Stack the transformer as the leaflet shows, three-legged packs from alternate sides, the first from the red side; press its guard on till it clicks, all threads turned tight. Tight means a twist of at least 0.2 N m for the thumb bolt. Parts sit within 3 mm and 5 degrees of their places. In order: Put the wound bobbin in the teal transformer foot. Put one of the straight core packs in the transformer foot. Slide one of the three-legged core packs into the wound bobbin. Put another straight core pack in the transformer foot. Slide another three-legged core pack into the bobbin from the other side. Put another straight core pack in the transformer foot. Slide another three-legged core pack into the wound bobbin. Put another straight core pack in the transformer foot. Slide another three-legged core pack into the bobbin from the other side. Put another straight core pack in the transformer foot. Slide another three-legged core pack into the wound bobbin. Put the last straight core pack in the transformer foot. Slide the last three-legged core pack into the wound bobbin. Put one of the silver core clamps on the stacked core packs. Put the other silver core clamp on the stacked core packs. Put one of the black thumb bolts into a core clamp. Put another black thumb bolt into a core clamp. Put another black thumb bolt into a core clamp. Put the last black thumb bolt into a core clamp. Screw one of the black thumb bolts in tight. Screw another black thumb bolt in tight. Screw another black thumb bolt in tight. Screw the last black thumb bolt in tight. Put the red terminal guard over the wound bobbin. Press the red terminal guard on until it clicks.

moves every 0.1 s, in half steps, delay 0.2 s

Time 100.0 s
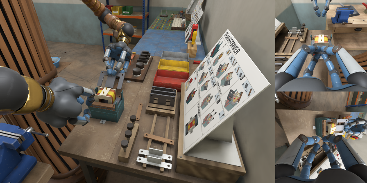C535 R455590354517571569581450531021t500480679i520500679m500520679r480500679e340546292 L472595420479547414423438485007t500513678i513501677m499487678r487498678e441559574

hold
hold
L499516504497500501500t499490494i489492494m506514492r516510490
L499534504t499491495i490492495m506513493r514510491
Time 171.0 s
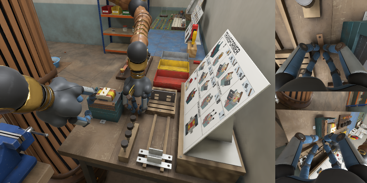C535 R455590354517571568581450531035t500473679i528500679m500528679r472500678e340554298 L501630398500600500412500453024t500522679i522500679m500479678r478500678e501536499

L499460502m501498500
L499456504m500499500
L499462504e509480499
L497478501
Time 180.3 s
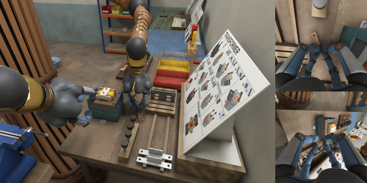C535 R455590354517571568581450531035t500473679i528500679m500528679r472500678e340554298 L500626398500600500421500439022t500518677i517500675m501477679r491505678e501536501

Li503500501
Lt500500499i500500499m499506497r505496497
Lt500498499i497500498m499508496r507496497
hold
hold
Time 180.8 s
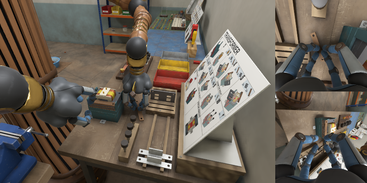C535 R455590354517571568581450531035t500473679i528500679m500528679r472500678e340554298 L500626398500600500421500439024t500520677i519500676m501476679r491504677e501536501

L499506502t500501501i503500502m499505498r501496500
L499514502i503500502
L497518503t500501500r501496499
L499518504
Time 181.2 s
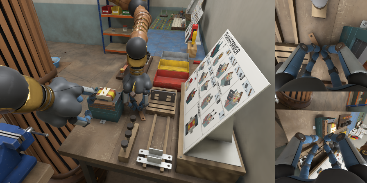C535 R455590354517571568581450531035t500473679i528500679m500528679r472500678e340554298 L500627398500600500421500439024t500520677i518500676m501476679r493504677e501536500

L499510502t500502500i502500500m499503498r497496499
Lt500504501i505500501m499500499r488496501
L499498502t500505502i506500502m499498500r483496502
Lt500504501i505500502m499497500r484498502
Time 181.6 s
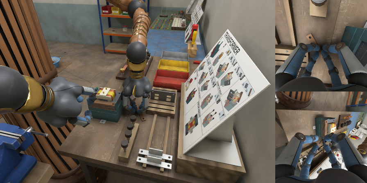C535 R455590354517571568581450531035t500473679i528500679m500528679r472500678e340554298 L500631398500600500421500439025t500521677i520500677m501476679r492504677e500538500

Lr488500501
Li503500501r491500501
Li504501501r493500501
L499496504
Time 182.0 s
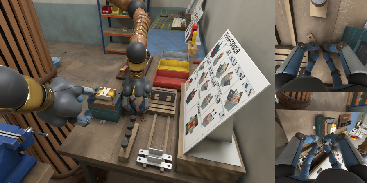C535 R455590354517571568581450531035t500473679i528500679m500528679r472500678e340554298 L500631398500600500421500439033t500526679i524500678m500474679r475500678e500538500

L499478502r501500500
L499460502r503500500e511478498
L499456502i499500500
L497462503r502500500
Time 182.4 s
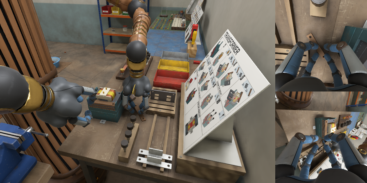C535 R455590354517571568581450531035t500473679i528500679m500528679r472500678e340554298 L500629398500600500421500439033t500526679i528500679m500473679r470500679e500538500

L499478504
L499492502
hold
hold
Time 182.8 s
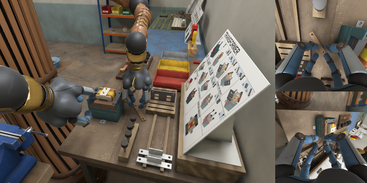C535 R455590354517571568581450531035t500473679i528500679m500528679r472500678e340554297 L500621398500600500421500439033t500526679i527501679m500473679r473500679e502534501

hold
L499486502500510500500t500503500i503499500m500497500r498500500
L499470502500520500500
L497458503500528500500r498500500
L497450503500532500500i501500500e517460495
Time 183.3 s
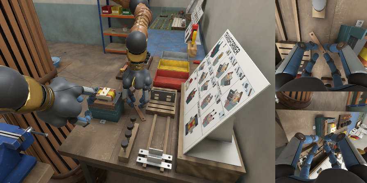C535 R455590354517571568581450531035t500473679i528500679m500528679r472500678e340554297 L500619398500600500417500444036t500528679i528500679m500472679r472500679e503532501

L499444502500534500500e517454493
L499446502502536501500e515458494
L499446504502536501500e513462494
L499444502500536500500e513462500
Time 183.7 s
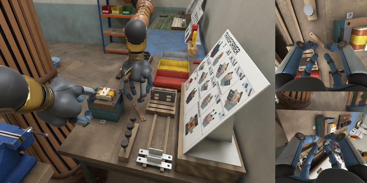C535 R455590354517571568581450531035t500473679i528500679m500528679r472500678e340554298 L500608398500600500406500466039t500529679i529500679m500471679r471500679e506523501

L499444502500536500500e511462498
L499446504500536500500e510464497
L499446502500536500500e510462497
L499446502501536503500e508464494
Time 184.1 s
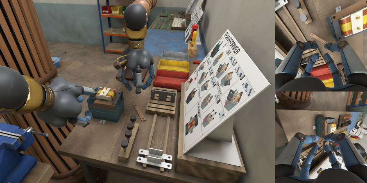C535 R455590354517571568581450531035t500473679i528500679m500528679r472500678e340554298 L500598398501600500400501490039t500529679i529500679m500470679r471500679e508516501

L499446502501536503500e508464496
L499446502500536500500
L497446503500534500500
L499444504500534500500
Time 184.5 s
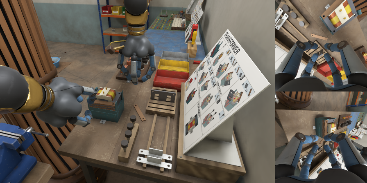C535 R455590354517571568581450531035t500473679i528500679m500528679r472500678e340554298 L500584398500600500402500522039t500529679i529500679m500470679r471500679e511506501

L499444502500536500500
L499448502502536501500e505464493
L506460494502536501500e503468484
L515474486500536500500e502478482
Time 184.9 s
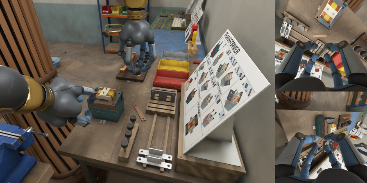C535 R455590354517571568581450531035t500473679i528500679m500528679r472500678e340554298 L500572398500600500412500548039t500529679i529500679m500470679r471500679e512498501

L515502486500536500500
L511526491500534500500
L505542498500534500500
L501550503500536500500
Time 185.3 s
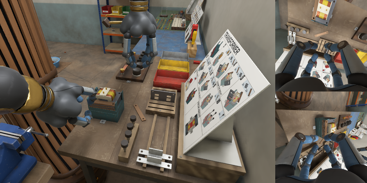C535 R455590354517571568581450531035t500473679i528500679m500528679r472500678e340554297 L503569395500600500427500568039t500529679i529500679m500470679r471500679e512496499

L499552504498536499500
L497552503498536499500e497520497
L497552503498536499500
L497552501500536500500
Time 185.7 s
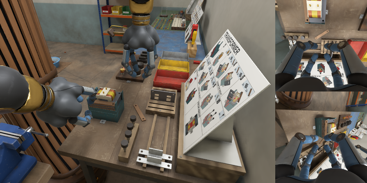C535 R455590354517571568581450531035t500473679i528500679m500528679r472500678e340554297 L504580394500600500448499586039t500529679i529500679m500470679r471500679e511501498

L499552502500534500500
L499550502498534499500
L499552504498536499500e497518497
L501552504499536497500e497514490
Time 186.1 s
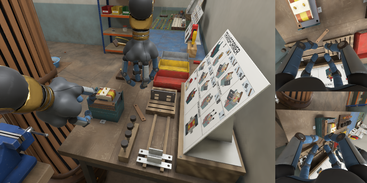C535 R455590354517571568581450531035t500473679i528500679m500528679r472500678e340554298 L504592394499600501474499597039t500529679i529500679m500470679r471500679e510506497

L499552504501536498500e496518488
L497550503500536500500e495522490
L497550501498534499500e494524492
L499552504498534499500e494522492
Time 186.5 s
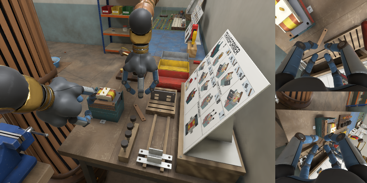C535 R455590354517571568581450531035t500473679i528500679m500528679r472500678e340554298 L504604394500600501502499600039t500529679i529500679m500470679r471500679e510510496

L499550504500536500500e494520492
L499546504500534500500e494518485
L497534501498524499500
L499522502498514499500
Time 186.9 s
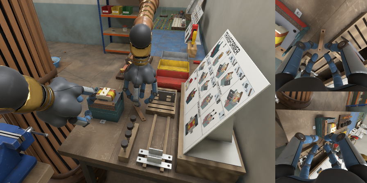C535 R455590354517571568581450531035t500473679i528500679m500528679r472500678e340554297 L504616394500600501529500596039t500529679i529500679m500470679r471500679e509515494

L499508504
L499500504500502500500
hold
hold
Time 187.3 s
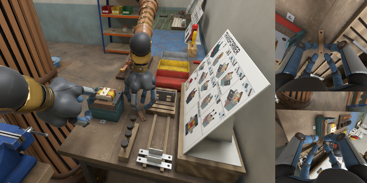C535 R455590354517571568581450531035t500473679i528500679m500528679r472500678e340554298 L504621394500600500541500591039t500529679i529500679m500470679r471500679e508517493

hold
L499516502
L499532504
L497536503
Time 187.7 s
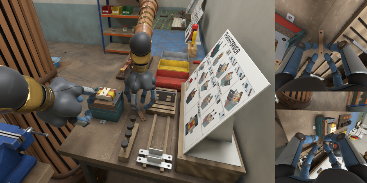C535 R455590354517571568581450531035t500473679i528500679m500528679r472500678e340554298 L504622394500600500542500591039t500529679i529500679m500470679r471500679e508517493

L499532502
L497526503
L497520503e497508490
L499510502
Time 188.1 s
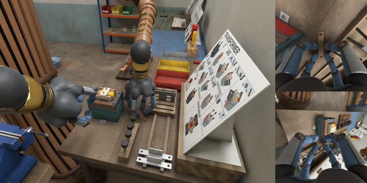C535 R455590354517571568581450531035t500473679i528500679m500528679r472500678e340554298 L504630394499600500542500591039t500529679i529500679m500470679r471500679e506522492

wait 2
Lt500497500i497500500m500503500r503500500
Lt500495500i495500500m500505500r505500500
Lr505500500
Lt500495500i495500500m500505500r505500500
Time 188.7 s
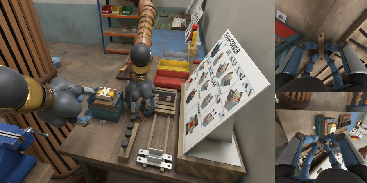C535 R455590354517571568581450531035t500473679i528500679m500528679r472500678e340554298 L504632394500600500542500591036t500528679i528500679m500472679r472500679e506522491

Lt500495500i495500500m500505500r506500500
Lt500495500i495500500m500505500r501500500
Lt500499500i498500499m500502499r503500499
Lt500497497i494500496m500506496r507500496
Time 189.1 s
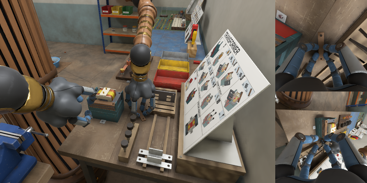C535 R455590354517571568581450531035t500473679i528500679m500528679r472500678e340554298 L504632394500600500542500591026t500522679i523500679m500477679r477500680e506522491

Lt500496497i493501496m500507496r509500496
L499490504t500494497i492501496m500509496r510500495
L499478504t500496499i493501497m499507497r508499496
L499472502t500497499i494501498m498506498r507499497
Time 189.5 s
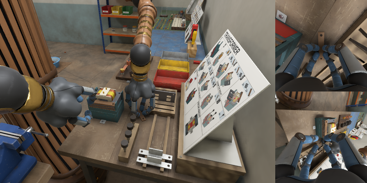C535 R455590354517571568581450531035t500473679i528500679m500528679r472500678e340554298 L504631394500600500542500591020t500519677i520499678m501479678r479501679e506522491

L499474502
L499484504
hold
hold
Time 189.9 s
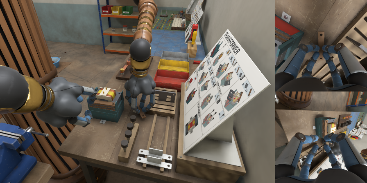C535 R455590354517571568581450531035t500473679i528500679m500528679r472500678e340554298 L504626394500600500542500591019t500519678i519498678m503481678r480502678e507520493

hold
hold
L499480502495494502500
L499462504488488504500
L502446507483480507500e503494552
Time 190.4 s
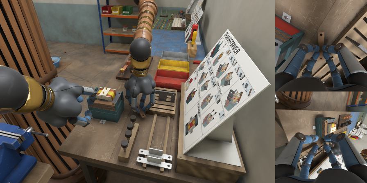C535 R455590354517571568581450531035t500473679i528500679m500528679r472500678e340554298 L504626394499600500541500591019t500519678i519498678m503481678r481502678e507520493

L501436509479476512500t500497498e502492562
L501430509478476514500t500496498i494502497m497506497r507498497
L500430506479474512500
L498432506479474512500
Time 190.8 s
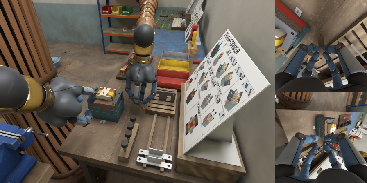C535 R455590354517571568581450531035t500473679i528500679m500528679r472500678e340554298 L504614395494599486526515595019t500519678i519498678m503481678r481502678e508518504

L495436507476476513500e488510566
L490444511478476514500e483514566
L483450513478476516500e478524564
L473462518478476516500
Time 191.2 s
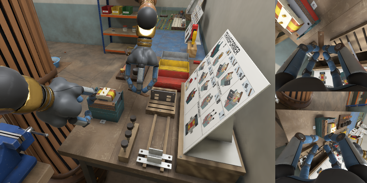C535 R455590354517571568581450531035t500473679i528500679m500528679r472500678e339554298 L503599395490594468505533594018t500519678i519497678m502481678r481503678e505519519

L462472523479476518500
L453482526478478520500
L445492530478478520500
L441498530480480521500e438558569
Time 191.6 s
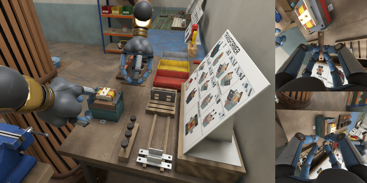C535 R455590354517571568581450531035t500473679i528500679m500528679r472500678e340554298 L495591399486585449480548585018t500519678i519497678m502481678r481503678e496529539

L438502531480480521500e432556567
L438510531480480521500
L440518532481482523500
L443524531481484523500
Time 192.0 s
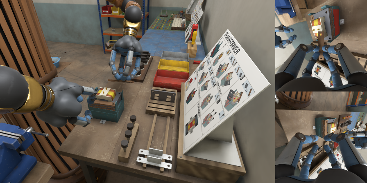C535 R455590354517571568581450531035t500473679i528500679m500528679r472500678e340554298 L483591404484575436461555574018t500519678i519498678m502481678r481503678e485539551

L448530527484484522500
L467534516490490516500
L485532507495496507500
L494520504
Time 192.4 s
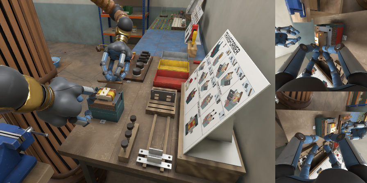C535 R455590355517571568581450531035t500473679i528500679m500528679r472500678e340554297 L471597410482562424443556560018t500519678i519498678m502481678r481503678e461555564

hold
hold
hold
hold
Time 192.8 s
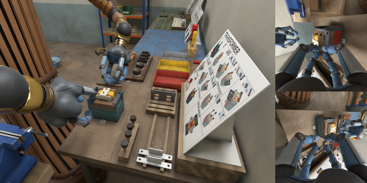C535 R455590354517571568581450531035t500473679i528500679m500528679r472500678e340554297 L471600410481562424442556559018t500519678i519497678m502481678r481503678e459556565

L501512498499504502500
L501526496501508504500
L501528498
L500522500
L497510503t500499499i497503498m498502498r503497498
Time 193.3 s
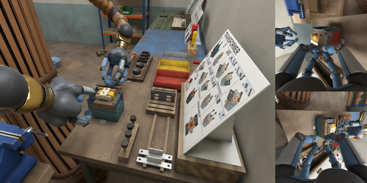C535 R455590355517571568581450531035t500473679i528500679m500528679r472500678e340554297 L471603409478562424443555561018t500519678i519497678m502481678r481503678e461556563

L497502503t500504501i503502500m498496500r497497500
Lt500508501i508502501m498492501r492497501
Lt500508501i509503501m498491501r492497500
Lm499494501r494499500
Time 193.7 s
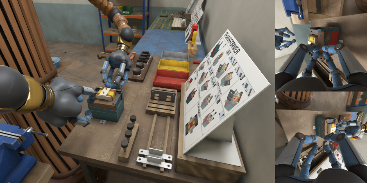C535 R455590355517571568581450531035t500473679i528500679m500528679r472500678e340554297 L471606409477562425443555562019t500520678i519498678m502481677r480503678e461556563

Li503500500
hold
hold
Li499500500
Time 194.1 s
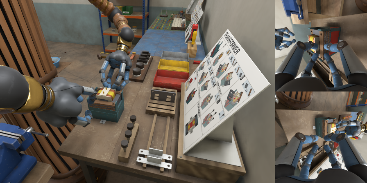C535 R455590355517571568581450531035t500473679i528500679m500528679r472500678e340554297 L471606409477562425443554562035t500527679i528500679m500472679r472500678e461556563

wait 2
R513500511498506506500t500505500i495500500m500495500r504500500 L505486523
R528502523496514511500 L510472546
R542504532494520517500t500505500i495500500m500495500r504500500 L513458566503500497500
R550506539493526521500t500503500i495500500m500495500r505500500 L512450580508498496500e492438559
R554508540493528521500t500501500i498500499m500497499r502500500 L511450584512496496500
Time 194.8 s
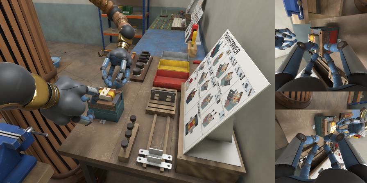C535 R458591356517573567584454528029t500477679i525500679m500525679r475500679e344554296 L472603414478562425443554562035t500528679i527500679m500472679r472500678e459553567

R554508540493528521500t500505498i492500496m500491496r508500497 L508454579512498496500
R555508538493530521500t500501499i498500499m500498499r501500499 L505464559510498497500
R556506539491530520500t500504498i494500497m500494497r506500497 L501476539507500498500
R556506539492530518500t500507497i490500495m500490495r510500495 L500488517
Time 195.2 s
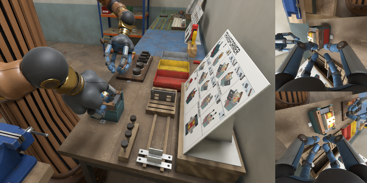C535 R470593365517579559595471512020t500480678i520500678m500519678r479500678e359553294 L475593431482568429443552564035t500528679i527500679m500472679r472500678e456540581

R555508538492530518500t500510495i486500492m500486492r514500492 L501496504
R555508538492530518500t500507496i489500494r511500494e586490509
R555508538492530516500t500493504i509500505m500509505r492500505e586488513
R556508539492530516500e585492519
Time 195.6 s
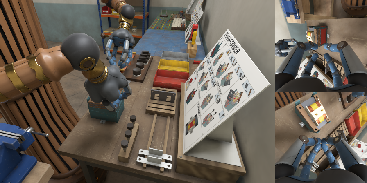C535 R485595374516586549599489488004t500487675i511500673m500510674r488499674e383551296 L476590437483570431444550566035t500528679i527500679m500472679r472500678e455535584

R556508539492532516500e586492526
R555508538492532516500e585492530
R555508538491532514500e584490533
R555508538491532514500e582488537
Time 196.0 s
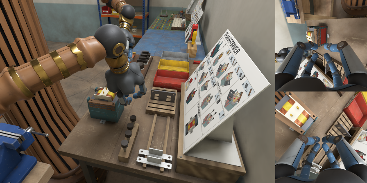C535 R498598382514591540594501466019t500480679i519500678m500519679r481499678e402549301 L476590437482570431444550566035t500528679i527500679m500472679r472500678e455535584

R555506536491532514500e581486541 L497498501
R555506536491532514500e580486545
R555508538492532512500e578484548
R555508538492532512500
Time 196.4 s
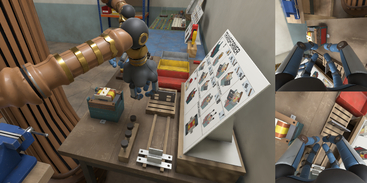C535 R509600390511594532584508446020t500480679i520500678m500519679r480499679e416547308 L476590437482570431444550566035t500528679i527500679m500472679r472500678e455535584

R555508536490532511500
R553506535490532511500
R550506534492530510500
R538504524494522506500
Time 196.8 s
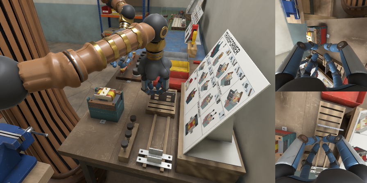C535 R521602398507597523567512427020t500480679i520500678m500519679r480500679e433543319 L476590437482570431444550566035t500528679i527500679m500472679r472500678e455535584

R521502514494514504500
R509500505
hold
hold
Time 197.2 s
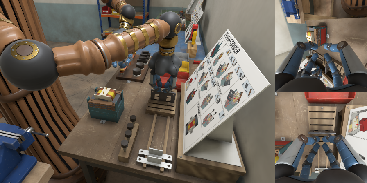C535 R530603404503599517552512416020t500480679i520500678m500519679r480500679e443540330 L476590437482570431444550566035t500528679i527500679m500472679r472500678e455535584

R496498499
hold
hold
hold
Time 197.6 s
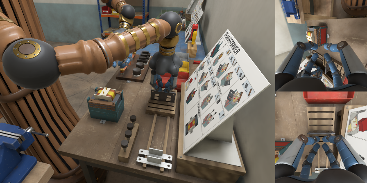C535 R531603404504599516552512415020t500480679i520500678m500519679r480500679e444540331 L476590437482570431444550566035t500528679i527500679m500472679r472500678e455535584

hold
R498498495e503492499 L498498495
hold
R498498495
hold
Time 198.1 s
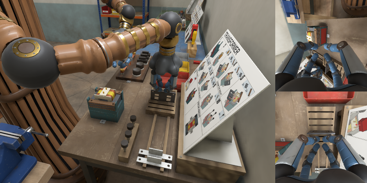C535 R531603404504599516552512415020t500480679i520500678m500519679r480500679e444539330 L476590437482570431444550566035t500528679i527500679m500472679r472500678e455535584

hold
R500506513
R502514524
R503526527
